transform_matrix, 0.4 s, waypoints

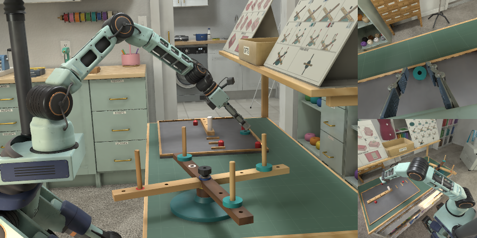R 710 306 797, 67 -2 -74, -3 -100 0, 52. Base. Camera 336 -1324 1204, 7 97 -22, 100 -8 -4
matrix: 0.741 -0.034 0.671 0.710 -0.026 -0.999 -0.021 0.306 0.671 -0.002 -0.741 0.797; gripper: 0.052
base: 0.000 0.000 0.000

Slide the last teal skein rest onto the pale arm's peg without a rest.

matrix: 0.740 -0.033 0.672 0.708 -0.028 -0.999 -0.018 0.303 0.672 -0.005 -0.741 0.778
